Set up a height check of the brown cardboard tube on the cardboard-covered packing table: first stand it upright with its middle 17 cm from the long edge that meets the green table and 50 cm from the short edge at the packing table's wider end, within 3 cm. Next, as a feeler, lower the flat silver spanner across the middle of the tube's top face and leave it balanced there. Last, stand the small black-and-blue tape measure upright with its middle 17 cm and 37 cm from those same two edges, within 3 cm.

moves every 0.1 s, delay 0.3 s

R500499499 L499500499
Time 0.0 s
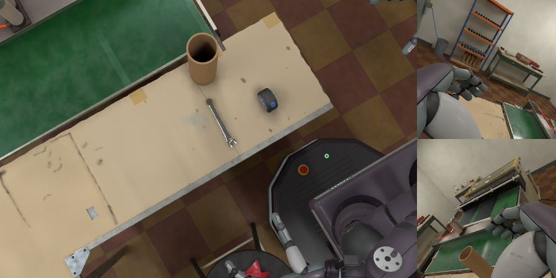C585 R604736334417531454452500588114t515476637i521609641m504609641r487610636l472611618e726703275 L528729218431539561569508572114t515524637i521391641m504391641r487390636l472389618e651727260

hold
L498500498499500500500
R499500499 L496500496498500499500
L494499495497500498500e498491492
L491499493495501497500e497487488
L488498491493501497500e496483484
L484499489491501496500e493480482
L480498489489502496500e491477478
L477498489488503495500e488475475
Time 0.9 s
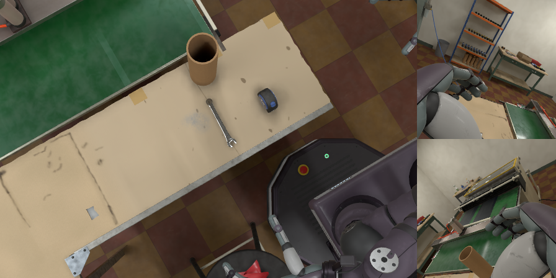C585 R604736334417531454452500588114t515476637i521609641m504609641r487610636l472611618e726703275 L526729216433543560569509571114t515524637i521391641m504391641r487390636l472389618e650723256

L473497488486504496500e486473471
L469496489485505496500e483471468
L464496490483506497500e479470465
L460495493482507498500e476470463
L455494497482509500500e473471459
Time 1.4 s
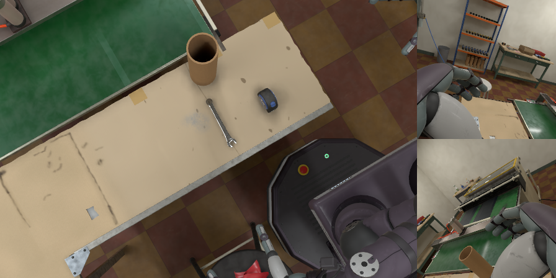C585 R604736334417531454452500588114t515476637i521609641m504609641r487610636l472611618e726704275 L517729211438557554573516566114t515524637i521391641m504391640r487390636l472389618e645712245

L450493505484511502500e470472455
L446492516489513506500
L445493530496515510500
L448496541504514512500
L454499550509512512500e465487442
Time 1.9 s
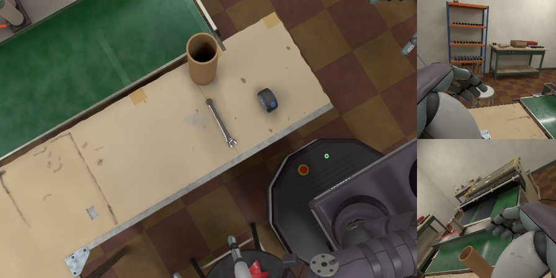C585 R604736334417531454452500588114t515476637i521609641m504609641r487610636l472611618e726703275 L500728209446571545581530550114t515524637i521391641m504391640r487390636l472389618e633700227

L460503555512509511500e462491447
L465507559513507508500e459494452
L470512562513505505500e454496456
L475518566511504502500
L482523568509503498500e448501469
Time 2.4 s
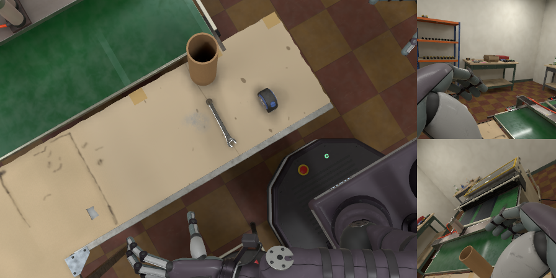C585 R604736334417531454452500588114t515476637i521609641m504609641r487610636l472611618e726703275 L479726229445559559584540537114t515524637i521391641m504391640r487390636l472389618e618694204

L489527571506503495500e448503478
L497531572504502493500e449504487
L505534573501502491500e450505494
L513537573499503490500e453505502
L521539570496504489500e456506508
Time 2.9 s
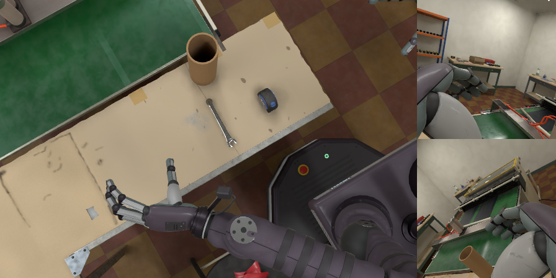C585 R603736334417531454452500588114t515476637i521609641m504609641r487610636l472611618e726704275 L469736260450551570586534538114t515524637i521391641m504391640r487390636l472389618e597694192

L527540567494504488500e461506512
L533538562493505488500e465506516
R501499499 L536536557492505488500e470506518
L539534550491505489500
L539532544491506490500
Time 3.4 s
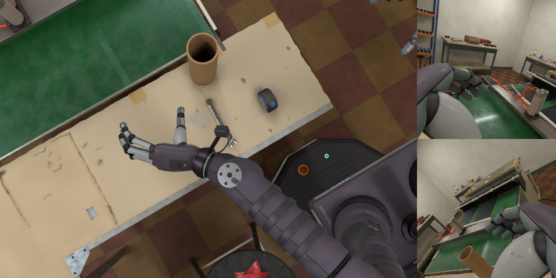C585 R603736334417531454452500588114t515476637i521609641m504609641r487610636l472611618e726703275 L476751287460560569592522533114t515524637i521391641m504391640r487390636l472389618e579696195

L539528538491506491500
L536524531492505492500
L532519525493505494500
L526515519494504495500
L519511513495503497500
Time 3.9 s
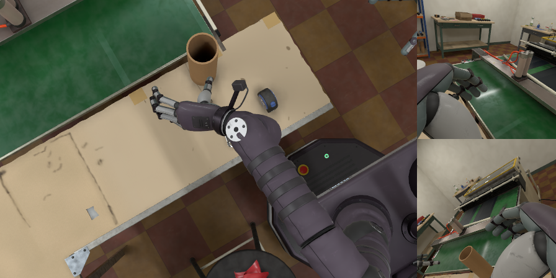C585 R603736334417531454452500588114t515476637i521609641m504609641r487610636l472611618e726704275 L493766307476574563596511524114t515524637i521391641m504391640r487390636l472389618e570698202

L513506507497502498500
L507503503
hold
hold
hold
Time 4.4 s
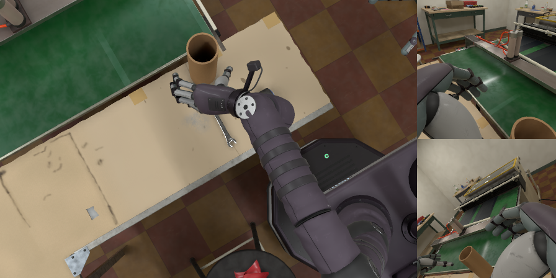C585 R603736334417531454452500588114t515476637i521609641m504609641r487610636l472611618e726704275 L502772314483580558598507519114t515524637i521391641m504391640r487390636l472389618e567699206

hold
hold
L501498498
hold
L501498498
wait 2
L505506509t500496502i500505500m500505500r500505500l500504502
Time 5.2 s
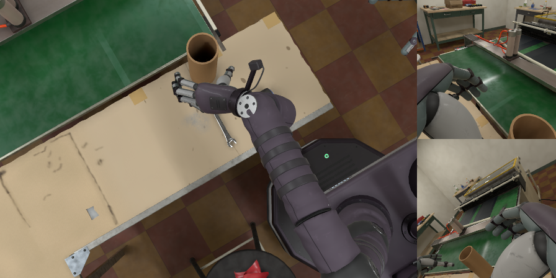C585 R603736334417531454452500588114t515476637i521609641m504609641r487610636l472611618e726704275 L502772314483580558598507518114t515524637i521391641m504391640r487390636l472389618e567699206

L509515520e489504521
L507528530i500505500m500505500r500505500
L501538534t500497501i500501500m500501500r500503500l500502501
L495541532t500493502i500502500m500501500
L494540529500500500500t500498501m500502500
L494533524
